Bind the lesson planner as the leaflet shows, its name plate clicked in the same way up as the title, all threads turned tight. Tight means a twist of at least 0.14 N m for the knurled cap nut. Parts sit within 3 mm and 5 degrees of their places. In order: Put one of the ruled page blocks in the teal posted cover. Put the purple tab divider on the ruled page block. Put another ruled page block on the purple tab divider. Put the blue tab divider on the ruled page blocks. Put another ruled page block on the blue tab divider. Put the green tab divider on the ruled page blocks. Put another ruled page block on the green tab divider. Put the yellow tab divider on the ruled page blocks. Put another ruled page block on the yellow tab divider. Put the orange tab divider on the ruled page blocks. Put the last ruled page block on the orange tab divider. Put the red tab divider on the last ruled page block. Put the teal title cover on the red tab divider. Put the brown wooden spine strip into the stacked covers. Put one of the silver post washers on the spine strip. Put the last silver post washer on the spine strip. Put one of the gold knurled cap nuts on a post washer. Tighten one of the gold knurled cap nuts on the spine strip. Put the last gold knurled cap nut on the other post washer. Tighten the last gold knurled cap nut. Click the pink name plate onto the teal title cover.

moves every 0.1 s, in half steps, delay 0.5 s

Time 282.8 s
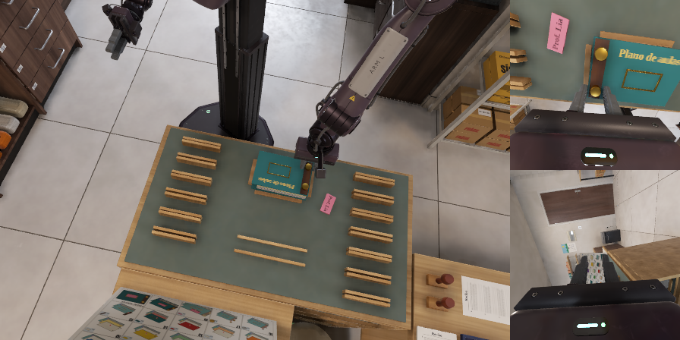C566 R407706435472514405509599512026e435643557 L556731358500600500401500514029e584597385

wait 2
L500500502
L500500502500524500500
L500500502500566500500
L500500502500594498500e498496496
L500500502500602498500
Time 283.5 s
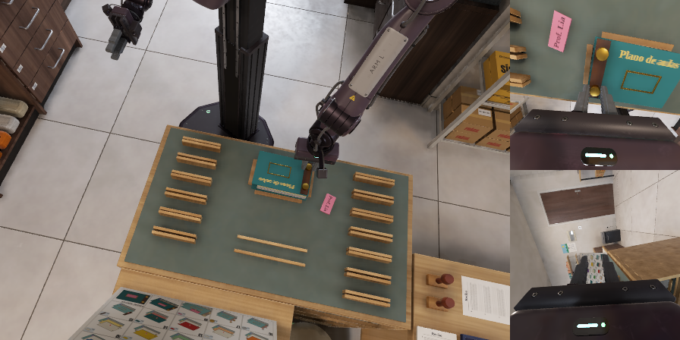C566 R407706435472514405509599512026e435643557 L556731358500600500401500513019e584597385

L498498500500606500500
L498498502500606500500
L498498500498580500500
L500498502500538500500
L498498502500512500500
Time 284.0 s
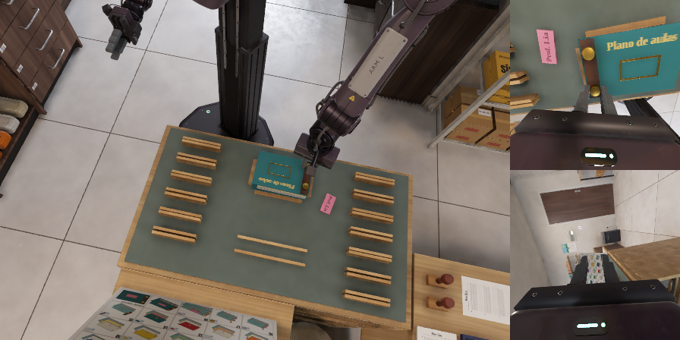C566 R407706435472514405509599512026e434643557 L556731358500600500420500560019e583596384

hold
hold
L500498502500544500500
L500498502500588500500
L498498502500604500500e496496494
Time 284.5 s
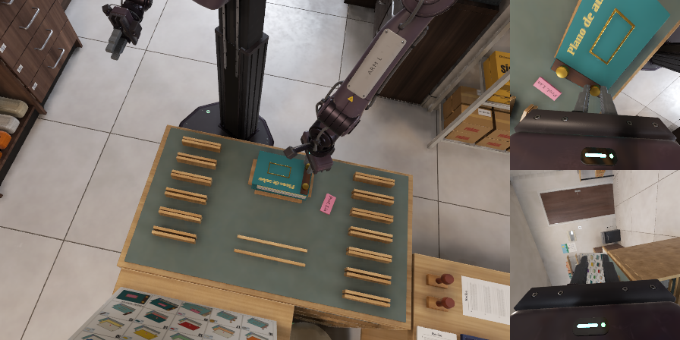C566 R407706435472514405509599512026e435643557 L556731358500600500473500596018e582595382

L498498502500604500500
L498500502500604500500
L500500502500598500500
L500498504500562500500
L500498504500524500500
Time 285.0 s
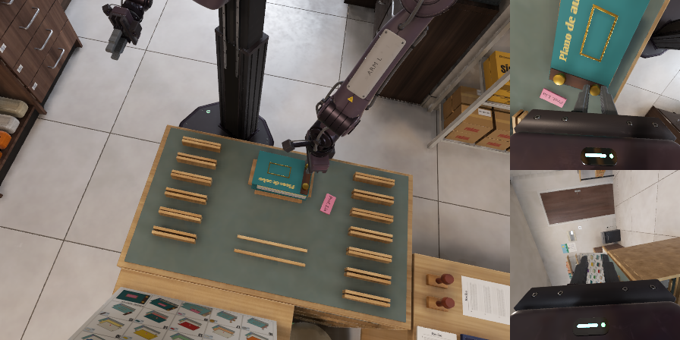C566 R407706435472514405509599512026e435643557 L556731358500600500505500600019e581594381

hold
L500498502
L500498502500506500500
L500498502500544500500
L500498502498584500500e498498500
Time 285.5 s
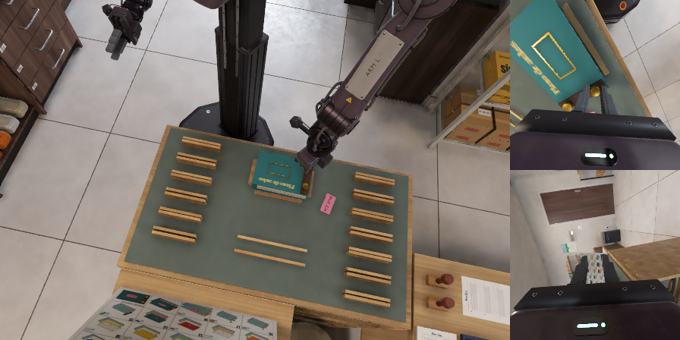C566 R407706435472514405509599512026e435643557 L556731358500600500579500561019e580593379

L500498502498600500500
L500498504500602500500
L500498504500606498500
L500498502500598498500
L500498502500560500500
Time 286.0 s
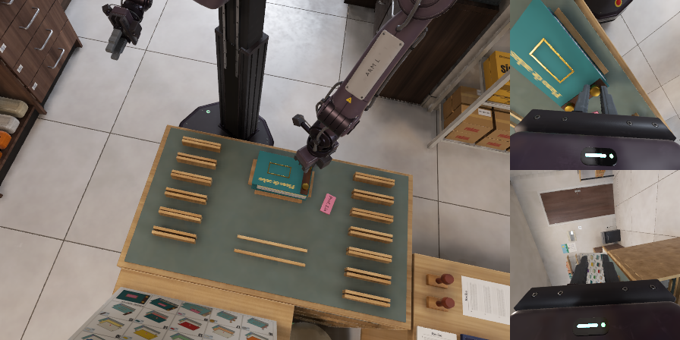C566 R407706435472514405509599512026e435643557 L556731358500600500587500549019e580593378

L500498502500522500500
hold
hold
L500500502500502500512
hold
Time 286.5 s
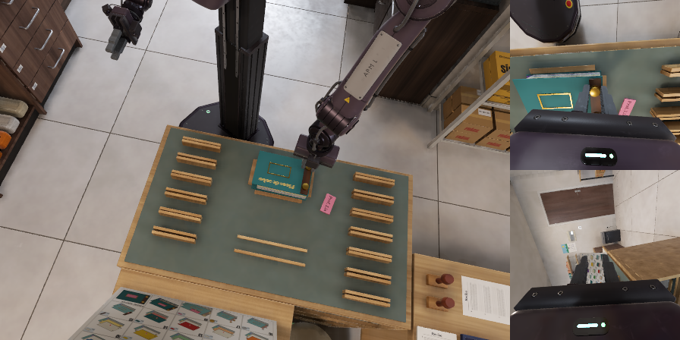C566 R407706435472514405509599512026e434643557 L556731358500600500589500454018e578591376

hold
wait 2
L498498500
L498494500
L498480502
L500468500498494500500e507478521
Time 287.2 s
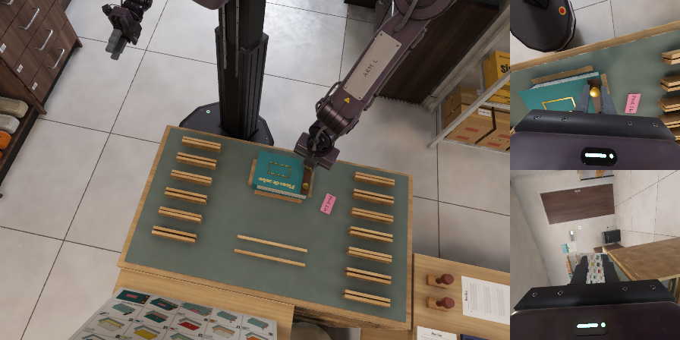C566 R407706435472514405509599512026e434643557 L556731358500600500587500450026e578592376

L509468487498470500500e508482523
L518478475500444500500e507492517
L524490466500428500500e505504508
L527500458500420500540e506514502
L527504458500416500540
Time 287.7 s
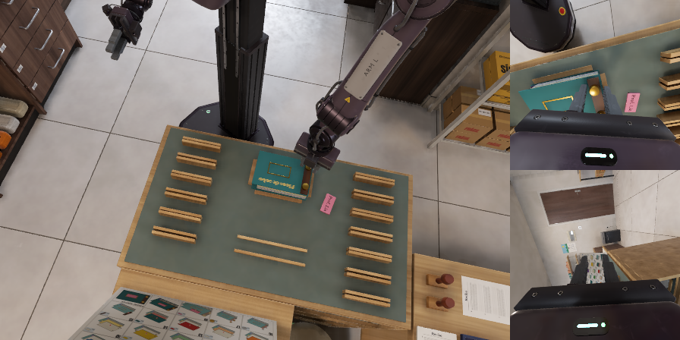C566 R407706435472514405509599512026e435643557 L556729358500600500587500450030e578589379

L525504460500416500540
L527504460500416500540
L527504460500418500540
L527502460500418500529
L525502462500422500500
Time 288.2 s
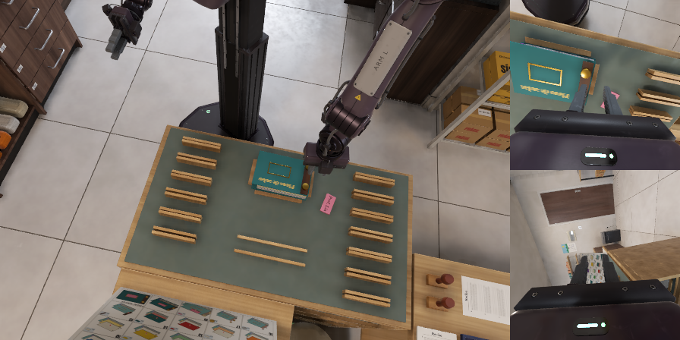C566 R407706435472514405509599512026e434643557 L562725349500600500600500508030e580590381

L518502471500440500500
L511500483498460500500
L505500492498480500500
hold
hold
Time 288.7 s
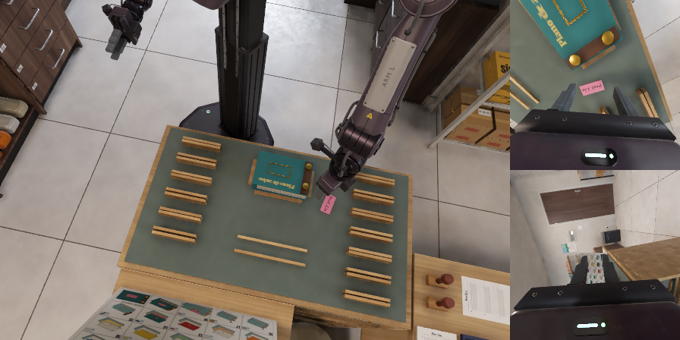C566 R407706435472514405509599512026e434643557 L569727338500600500564500577076e580595379

hold
hold
L500510502
L500524502
L500540500
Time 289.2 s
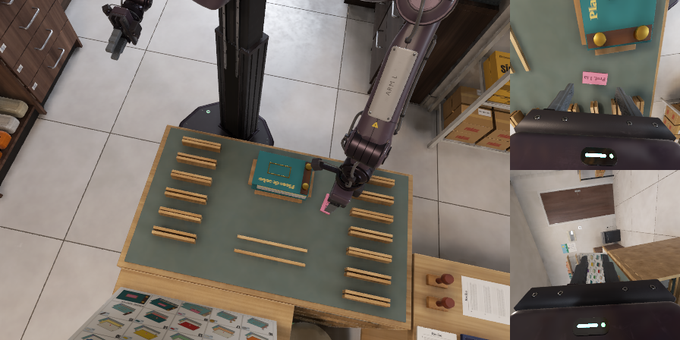C566 R407706435472514405509599512026e434643557 L571727334500600500543501590076e580597378

L500548500500502498500
L498544500
L500534502500500500500
L498524502
L500514504
L500506504
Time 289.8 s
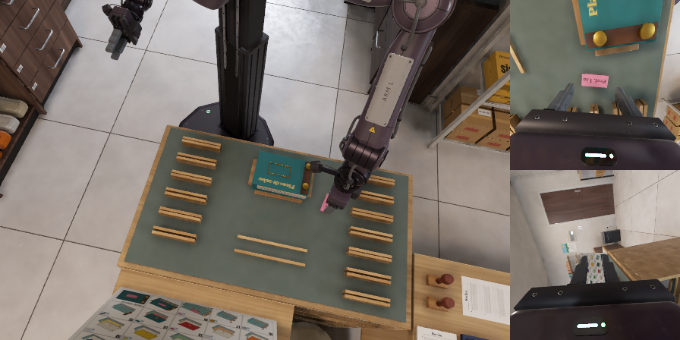C566 R407706435472514405509599512026e434643557 L572734334500600500543500590076e578602374

L500500502500500500460
L500498502500500500460
L500498502500500500460
L498498502
hold
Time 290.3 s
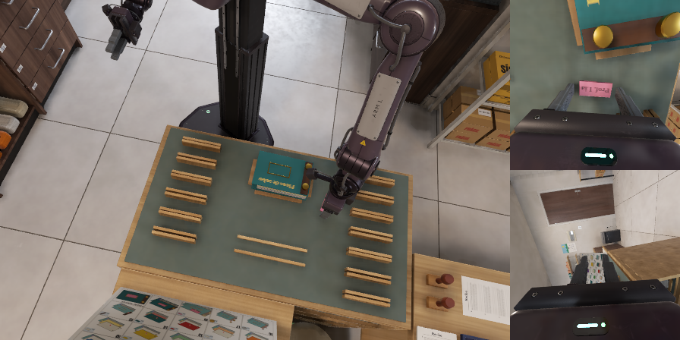C566 R407706435472514405509599512026e434643557 L572742334500600500543500590076e576606371

L498498502500500500460
L500496502500500500490
L500482502500500500490
L500464502500500500490
L500440502498502500500
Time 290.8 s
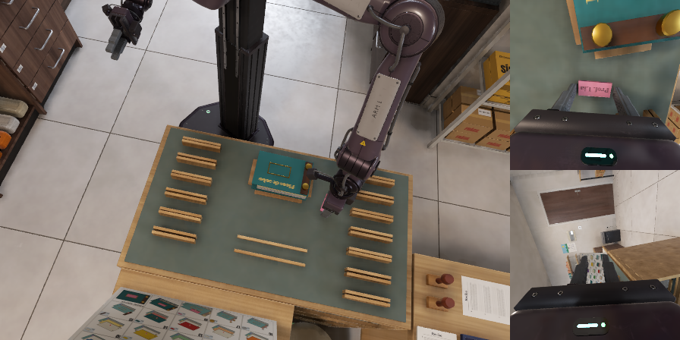C566 R407706435472514405509599512026e434643557 L571742334500600500543500590059e576606371

L491426507500506500500e521458540
L473436520500526500500
L450458531500550500500
L439478536500562500500
L435488538500564500500
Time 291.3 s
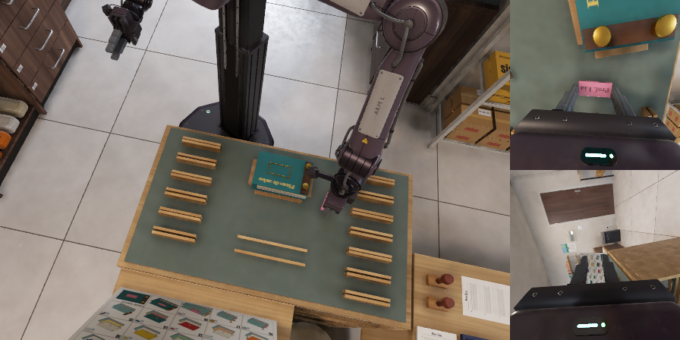C566 R407706435472514405509599512026e434643557 L571737334500600500543500590059e578601374

L435492540500564500500
L435492540502564500500
L435492540500566500500
L435492542500566500500
L435492540500564500500e498510494
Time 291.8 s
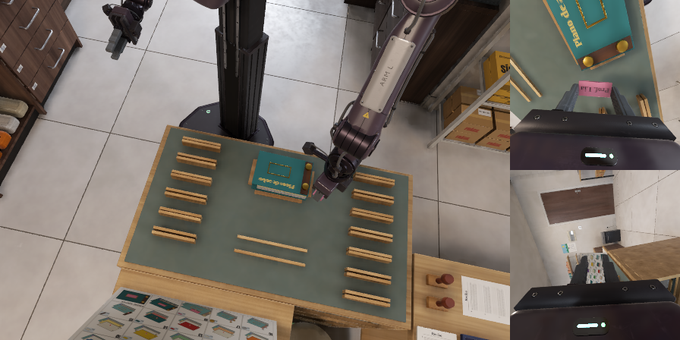C566 R407706435472514405509599512026e435643557 L561724340500600500574500567059e580593380

L439492538500560500500e499514492
L454494529500544500500
L471496518500528500500
L487498509500514500500
L496498504
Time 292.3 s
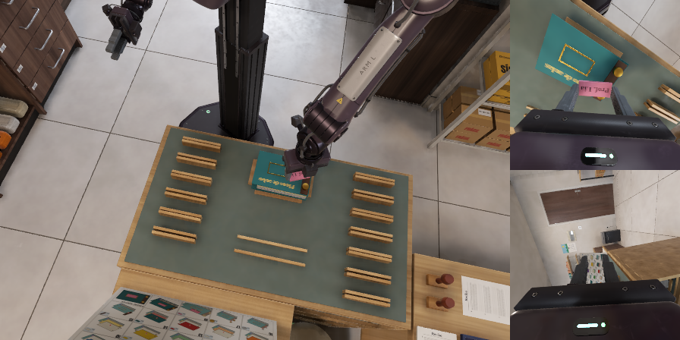C566 R407706435472514405509599512026e435643557 L543722351500600500599500511059e579594378

hold
hold
L500510504500502500500
L500524504
L500536502
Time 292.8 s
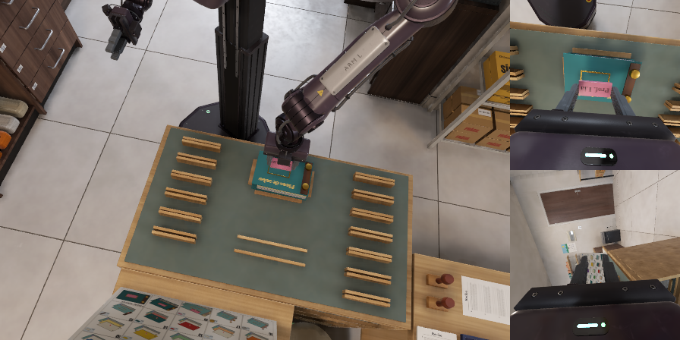C566 R407706435472514405509599512026e435643557 L534721356500600500598500480059e579595376

L500538500
L502530502500502500500
L500520502
L500512502
L498508504
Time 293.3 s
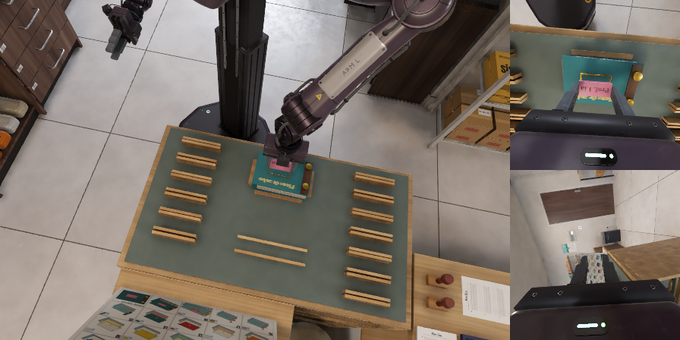C566 R407706435472514405509599512026e435643557 L534726356500600500598500479059e578598374

L500504502
hold
hold
L500502502
L500500502500500500510
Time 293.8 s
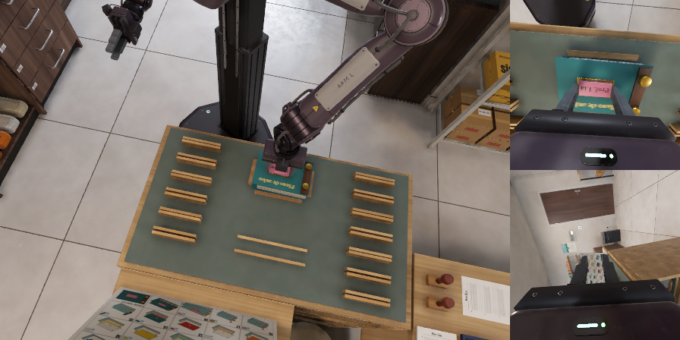C566 R407706435472514405509599512026e435643557 L534732356500600500598500478059e577602371

L500498502500500500509
hold
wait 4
L500496502
L500492502
L500488502
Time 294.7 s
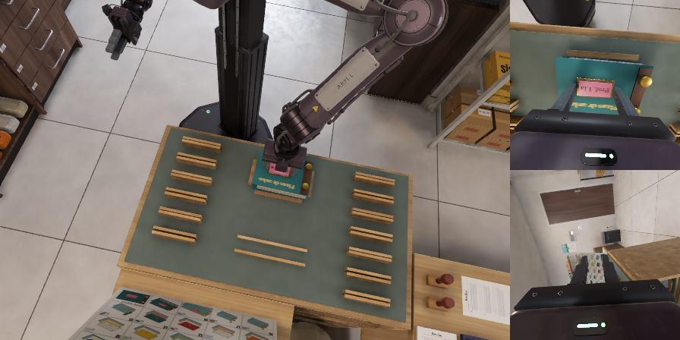C566 R407706435472514405509599512026e435643557 L534732356500600500598500478068e577602371

L500490502
L498494502
hold
L500498502
L500498502500500500474
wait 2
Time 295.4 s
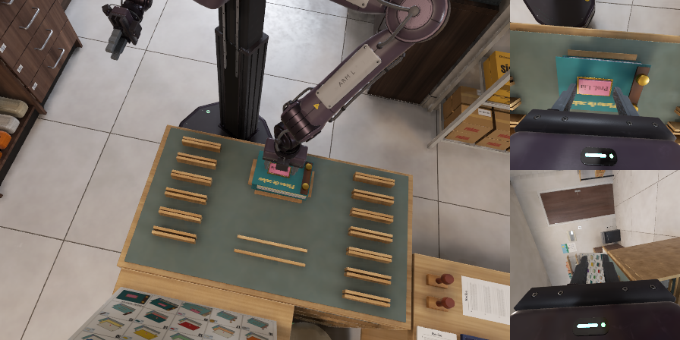C566 R407706435472514405509599512026e435643557 L534730356500600500598500478068e577601372

hold
hold
hold
L500500502
L500506502
L500510502
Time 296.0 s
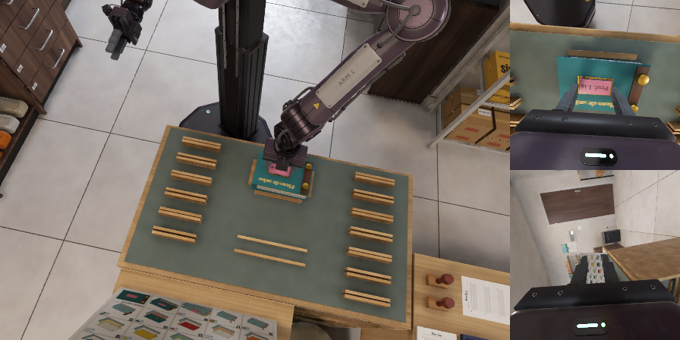C566 R407706435472514405509599512026e435643557 L534730356500600500598500478045e577601372

L500512502
L500514502
L500518502
L500522502
L500522502
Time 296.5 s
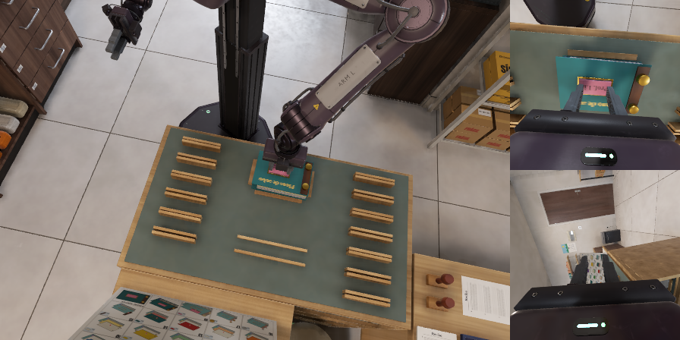C566 R407706435472514405509599512026e435643557 L534731356500600500598500478042e577601372

hold
hold
L500514502
L500508502
L500500502
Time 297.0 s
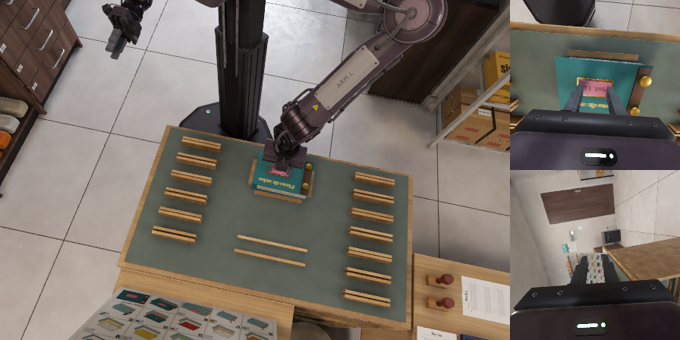C566 R407707436472514405509599511026e435643557 L534732356500600500598500478042e576602371

L500494502500500500526
L500492502
hold
hold
hold
hold
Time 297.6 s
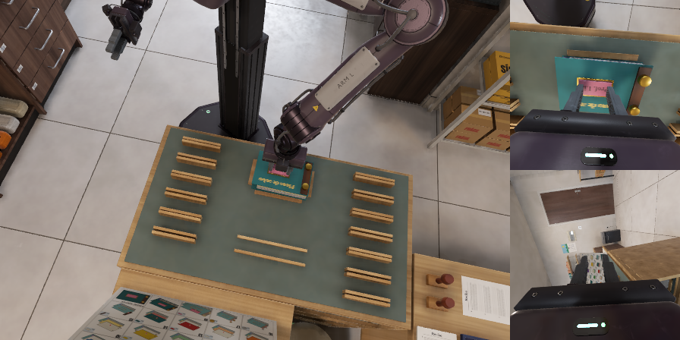C566 R407706435472514405509599512026e435643557 L534731356500600500598500478042e577602372

hold
L500504502
L500510502
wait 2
L500498502500500500460
L500498502500500500460
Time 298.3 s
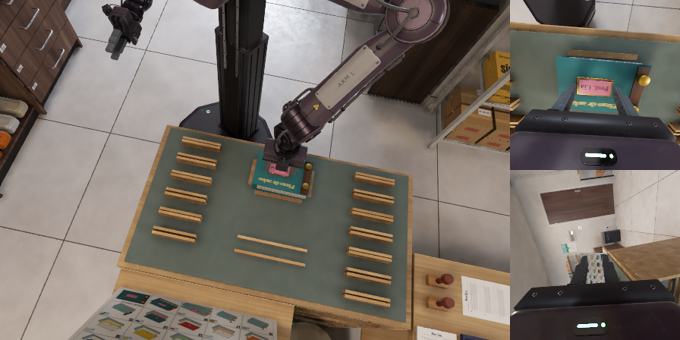C566 R407706435472514405509599512026e435643557 L534731356500600500598500478068e577601372

L500498502498500500460
hold
L500500502500500500490
L500500502500500500490
L500498502500500500490
L500496502
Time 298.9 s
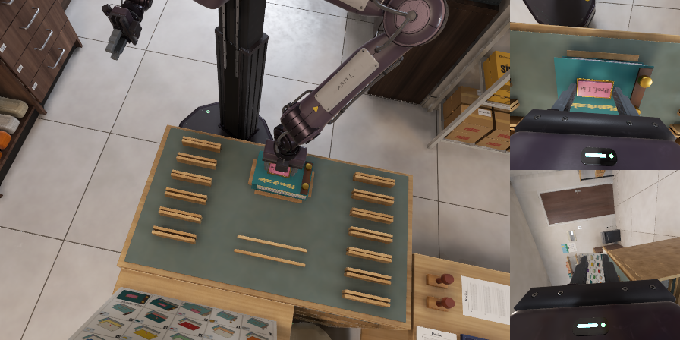C566 R407706435472514405509599512026e435643557 L534732356500600500598500478060e576602371

L500492502
hold
hold
hold
hold
hold
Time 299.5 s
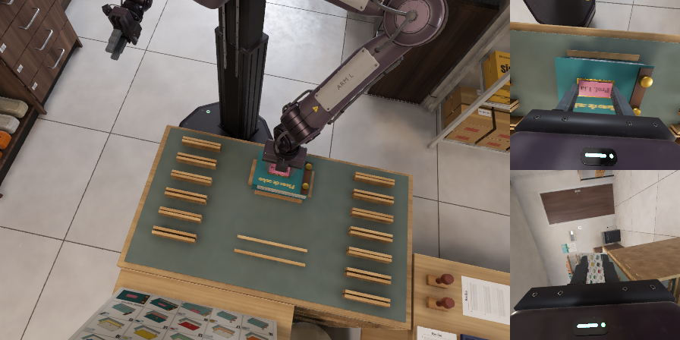C566 R407706435472514405509599512026e435643557 L534732356500600500598500478059e576602371

L500498502
L500502502498500498512
hold
hold
hold
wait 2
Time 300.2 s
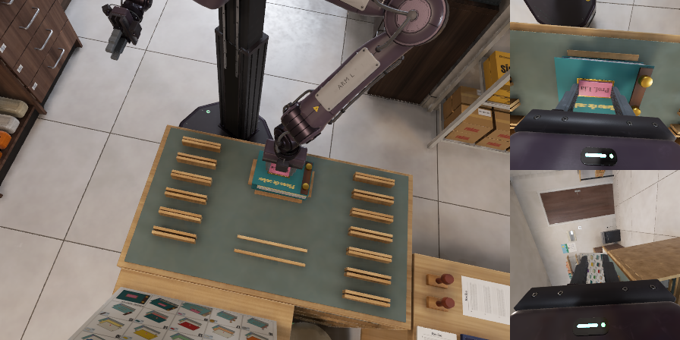C566 R407706435472514405509599512026e435643557 L534732356499600501598501478059e576602371

L500496502
L500486504
L500472502
L500452502
L498434502
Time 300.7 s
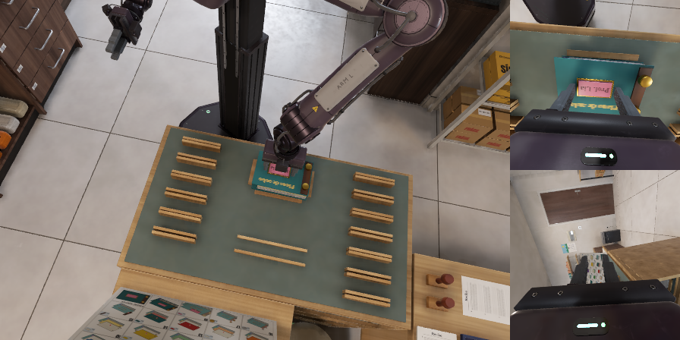C566 R407706435472514405509599512026e435643557 L534732356500600500598500478071e576602371

L498428504e517460539
L500430504
L500446504
L500464502
L500482500
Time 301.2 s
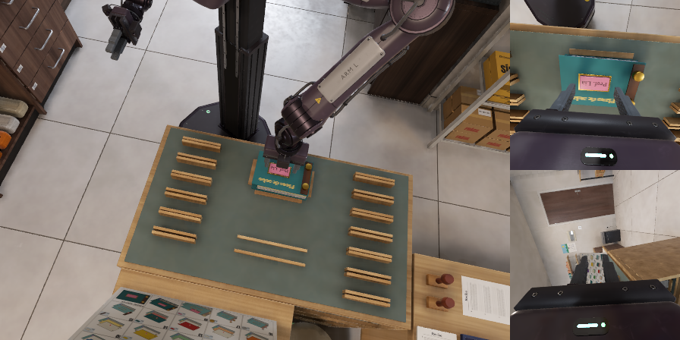C566 R407706435472514405509599512026e435643557 L534722356500600500598500478071e578595376

hold
hold
hold
hold
hold
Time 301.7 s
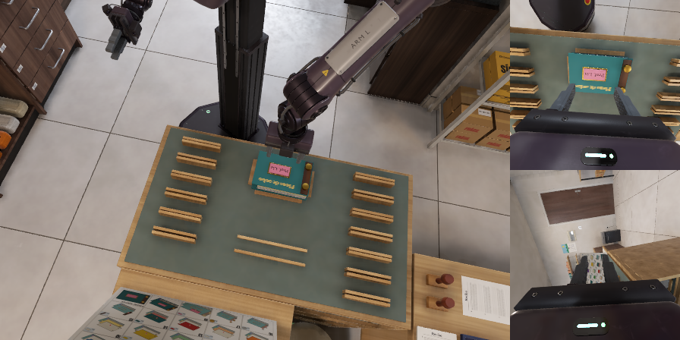C566 R407706435472514405509599512026e435643557 L534710356500600500598499478071e581589383

hold
hold
hold
hold
hold
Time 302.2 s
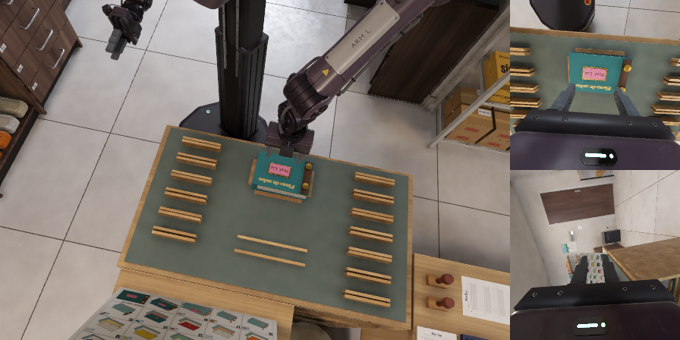C566 R407706435472514405509599512026e435643557 L534710356500600500598500478071e581589383

hold
hold
hold
hold
hold
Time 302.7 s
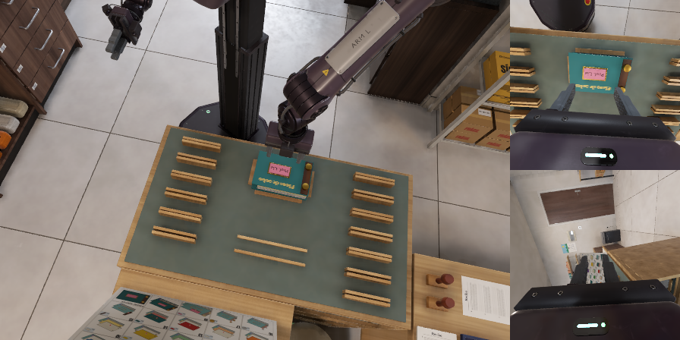C566 R407706435472514405509599512026e435643557 L534710356500600500598500478071e581589383

done
